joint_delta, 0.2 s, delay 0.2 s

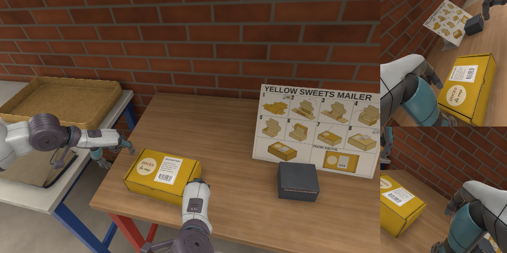R joints 62 39 -62 139 -2 -87 64, 591 -28 171, 42 6 -90, 89 13 43, 45, tips 21 13 153, 22 103 155, 9 54 93. L joints 111 74 -98 116 82 -36 -3, 672 291 186, 15 -3 -99, -69 71 -13, 46, tips 21 -13 153, 21 -103 155, 9 -54 93. Torso joints 473. Base. Camera 264 -197 835, 65 31 -69, 32 -94 -12

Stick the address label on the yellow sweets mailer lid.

R533559546505645532468499t500500500i500500500m500500499 L500575508514422505664499t500500500i500500500m500500500 B500500500
